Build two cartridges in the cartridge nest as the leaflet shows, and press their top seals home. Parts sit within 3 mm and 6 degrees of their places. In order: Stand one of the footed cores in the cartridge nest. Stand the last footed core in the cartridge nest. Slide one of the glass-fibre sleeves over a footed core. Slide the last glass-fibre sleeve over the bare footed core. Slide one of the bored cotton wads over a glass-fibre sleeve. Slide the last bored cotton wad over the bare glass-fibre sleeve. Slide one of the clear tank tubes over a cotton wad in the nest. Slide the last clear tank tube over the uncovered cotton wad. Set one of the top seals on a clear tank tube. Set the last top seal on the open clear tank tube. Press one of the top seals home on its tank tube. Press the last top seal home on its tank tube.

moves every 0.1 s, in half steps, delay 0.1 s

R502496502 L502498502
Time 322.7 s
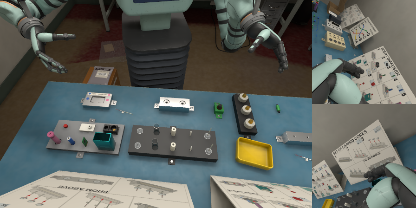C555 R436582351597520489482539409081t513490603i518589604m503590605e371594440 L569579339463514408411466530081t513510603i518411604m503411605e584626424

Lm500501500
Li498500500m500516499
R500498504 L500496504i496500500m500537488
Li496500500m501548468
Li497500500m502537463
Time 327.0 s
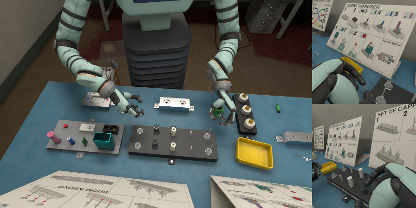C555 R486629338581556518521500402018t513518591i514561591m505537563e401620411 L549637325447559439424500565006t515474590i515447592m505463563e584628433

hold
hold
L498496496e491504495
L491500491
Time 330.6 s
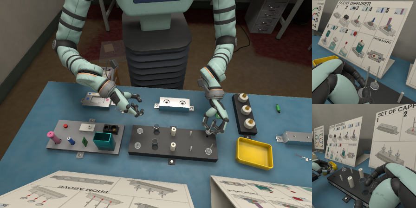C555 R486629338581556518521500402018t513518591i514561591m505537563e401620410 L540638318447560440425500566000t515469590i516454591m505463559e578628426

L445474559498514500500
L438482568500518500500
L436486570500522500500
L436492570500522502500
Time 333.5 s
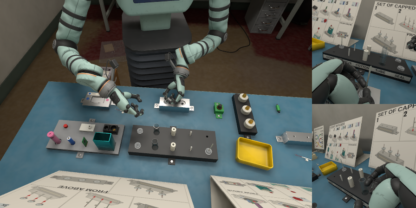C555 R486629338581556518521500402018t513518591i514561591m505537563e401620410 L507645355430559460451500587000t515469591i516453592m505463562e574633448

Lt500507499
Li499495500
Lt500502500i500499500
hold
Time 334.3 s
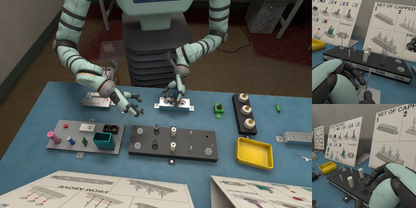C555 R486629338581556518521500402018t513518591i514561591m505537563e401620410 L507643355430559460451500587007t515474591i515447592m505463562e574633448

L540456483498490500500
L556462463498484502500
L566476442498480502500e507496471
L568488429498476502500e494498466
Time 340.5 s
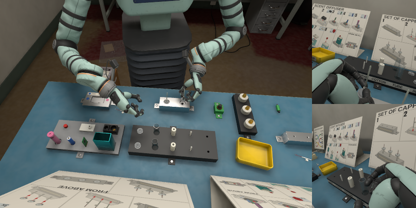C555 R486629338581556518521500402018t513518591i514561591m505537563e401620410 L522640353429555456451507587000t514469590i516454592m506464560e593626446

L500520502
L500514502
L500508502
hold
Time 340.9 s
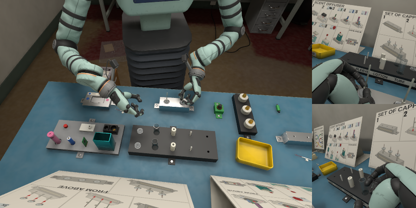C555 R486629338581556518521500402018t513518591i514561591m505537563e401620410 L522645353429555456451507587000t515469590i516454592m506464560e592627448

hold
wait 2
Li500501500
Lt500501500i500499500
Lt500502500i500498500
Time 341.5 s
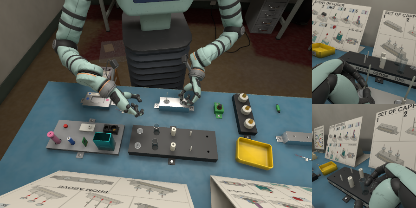C555 R486629338581556518521499402018t513518591i514561591m505537563e401620410 L522645353429555456451507587000t515469590i516454592m506464560e592627448

Lt500503500i500497500
Lt500504500i499496500
Li499494500m500500501
hold
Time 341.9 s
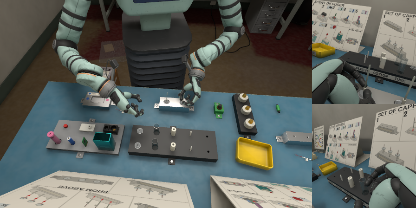C555 R486629338581556518521500402018t513518591i514561591m505537563e401620410 L522645353429555456451507587002t515472590i515451592m506463561e592627448

hold
Lm500500501
Li500500499
hold
L502492502
L507482505e504498503
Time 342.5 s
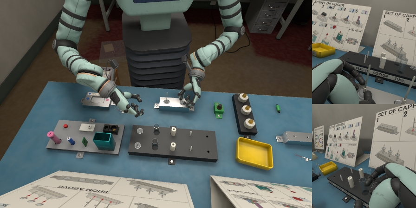C555 R486629338581556518521500402018t513518591i514561591m505537563e401620410 L522645353429555456451507587007t515474590i515447592m506463562e592627448

L513466507
L522448501
L532446482502500500500
L537458455506500499500
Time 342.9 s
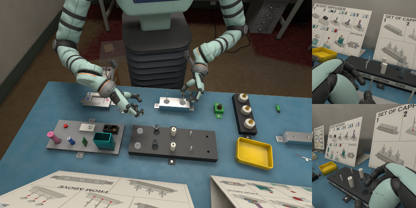C555 R486629338581556518521499402018t513518591i514561591m505537563e401620410 L525638354429555456451507587007t515474590i515447591m506463562e596625447

L534476431506500499500
L524496417506500499500e546434396
L516514414506500499500e553404369
L510526414506498499500e529402372
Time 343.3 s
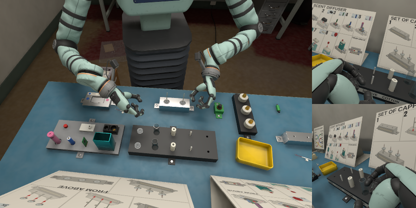C555 R486629338581556517521499402018t513518591i514561591m505537563e401620410 L531634339429557459452504588007t515474590i515447591m506463562e605615429

L497532424506498499500e495430394
L483534440504500498500e471470427
L473530461504500498500e462498454
L474520481e469510474
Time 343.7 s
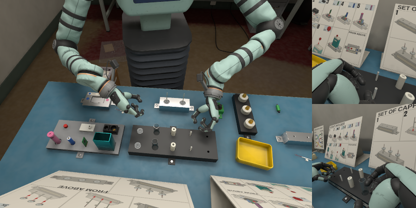C555 R486629338581556518521500402018t513518591i514561591m505537563e401620411 L530641322430559460451501587007t515474590i515447591m506463562e605600406

L481514492
L489508495
L494502499
hold
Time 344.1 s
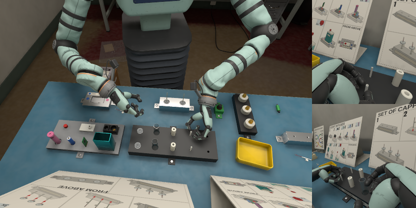C555 R486629338581556518521499402018t513518591i514561591m505537563e401620411 L526645319430560461451500587007t515474590i515447591m506463562e600602403

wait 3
Lt500498500i500502500
Lt500495500i501505500
L498496500
Li501504500
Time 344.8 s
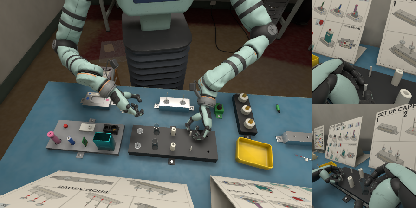C555 R486629338581556518521500402018t513518591i514561591m505537563e401620411 L526646319430560461451500587004t515473590i515449591m506463562e600602403

L500496502t500498500
Lt500502500i499500500
Lt500501500i500501500m500500499
Lt500499500m499500500
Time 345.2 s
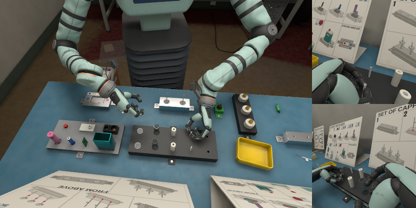C555 R486629338581556518521500402018t513518591i514561591m505537563e401620411 L526645319430560461451500587000t515469590i516452591m506463562e600602403

Lt500499500
Lm500500499
Lt500498500m500500501
Li500501500m501500500
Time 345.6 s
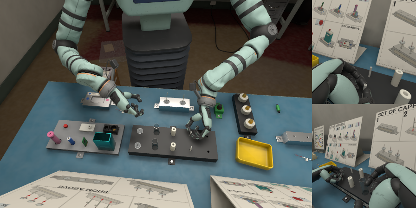C555 R486629338581556518521500402018t513518591i514561591m505537563e401620411 L526646319430560461451500587000t515470591i516453591m505464562e600602403

Lt500499499m500500499
hold
L500496502t500499499i500502499m500500498
L500486502
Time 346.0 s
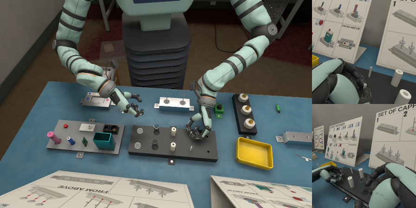C555 R486629338581556518521500402018t513518591i514561591m505537563e401620411 L526645319430560461451500587000t515469590i516453592m505463561e600602403

L498474504
L495464511500498500500i500501500
L490454521500494500500
L477448543500486500500
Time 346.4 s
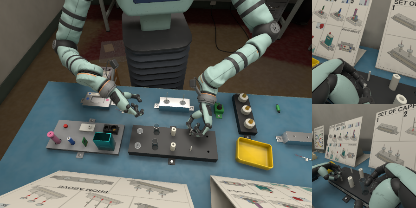C555 R486629338581556518521500402018t513518591i514561591m505537563e401620411 L525641319430560460450500587000t515469590i516454591m506464560e601600402

L465448563500480500500
L458452573500476500500
L455456578500472500500
L455460580500472500500
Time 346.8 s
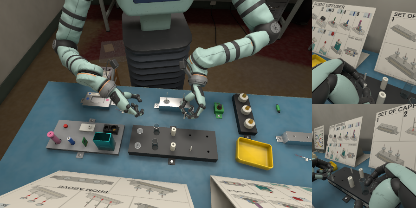C555 R486629338581556518522499402018t513518591i514561591m505537563e401620411 L519630331437560451439500579000t515469590i516454592m506464560e600600401

L455464580500474500500
L456470574500478500500e437504463
L461478565500482498500
L475492545500488498500
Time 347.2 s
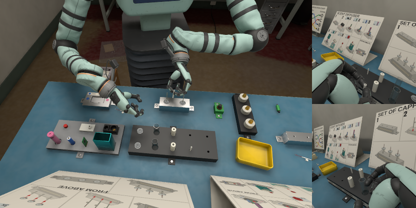C555 R486629338581556518521499402018t513518591i514561591m505537563e401620411 L510623348447560440425499566000t515469590i516454592m506464560e588603395

L487506526500494500500
L495510513
L499508506
L500504502
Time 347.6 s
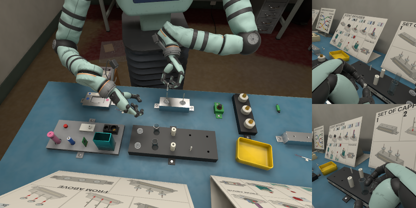C555 R486629338581556518521500402018t513518591i514561591m505537563e401620411 L507623354451560437421500561000t515469590i516454592m506464560e582604392

hold
hold
L500502502
L500506502
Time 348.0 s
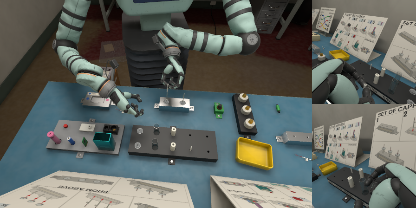C555 R486629338581556518521499402018t513518591i514561591m505537563e401620411 L507624354451560437421500561000t515469590i516454592m506464560e582605393

L502508502
L502508504
L500504504
L500500502
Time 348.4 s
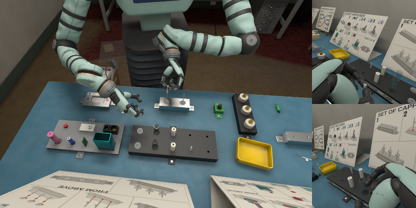C555 R486629338581556518521500402018t513518591i514561591m505537563e401620411 L507626354451560437421500561000t515469590i516454592m506464560e582606394

hold
hold
L500506504
L500516504
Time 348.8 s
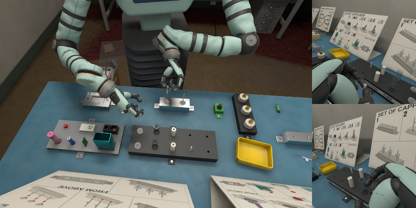C555 R486629338581556518521499402018t513518591i514561591m505537563e401620411 L507627354451560437421500561000t515469590i516454592m506464560e582606394

L500526502
L502532502
L502528504
L500520504
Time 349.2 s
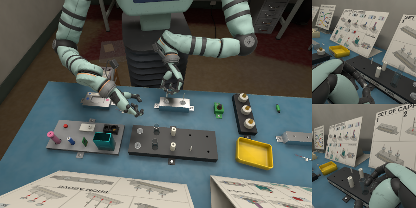C555 R486629338581556518521499402018t513518591i514561591m505537563e401620411 L507633354451560437421500561000t515469590i516454592m506464560e582609397

L500512502
L500506502
L500502502
hold
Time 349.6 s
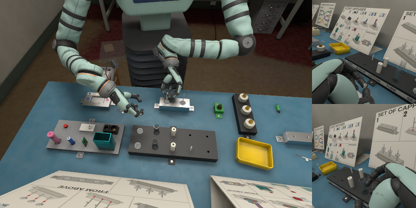C555 R486629338581556518521499402018t513518591i514561591m505537563e401620411 L507637355451560437421500561000t515469590i516454592m506464560e582611399

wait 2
Lt500499500
Lt500499500
Lt500501500i500499500
Lt500502500i500498500
Lt500503500i500497500
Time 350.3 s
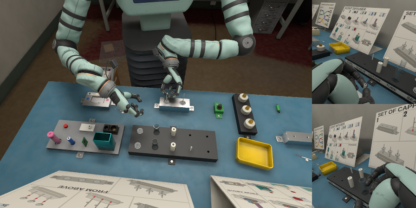C555 R486629338581556518521499402018t513518591i514561591m505537563e401620411 L507637355451560437421500561000t515469590i516453592m506464560e582611399

Lt500503500i499497500
Lt500504500i499495500m500500501
Lm500500502
Lt500502500
